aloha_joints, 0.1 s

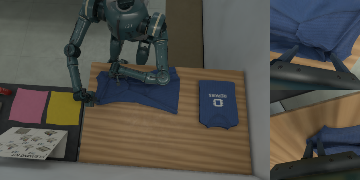R joints 73 9 -80 44 -85 77 -77, 578 -31 797, -11 36 -93, -95 -30 0, 14. L joints 83 28 -94 115 81 -85 105, 362 56 852, 0 -1 -100, 30 -95 1, 108. Torso joints 345. Base. Camera 646 311 2018, -20 -9 -98, -36 93 -1
[1.442, 0.489, -1.637, 2.009, 1.418, -1.491, 1.831, 0.98, 1.273, 0.163, -1.398, 0.775, -1.483, 1.339, -1.337, 0.12, 0.345, 0.000, 0.000, 0.000]

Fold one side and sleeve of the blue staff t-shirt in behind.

[1.462, 0.529, -1.617, 2.051, 1.448, -1.513, 1.829, 0.98, 1.269, 0.160, -1.399, 0.767, -1.483, 1.337, -1.340, 0.12, 0.345, 0.000, 0.000, 0.000]
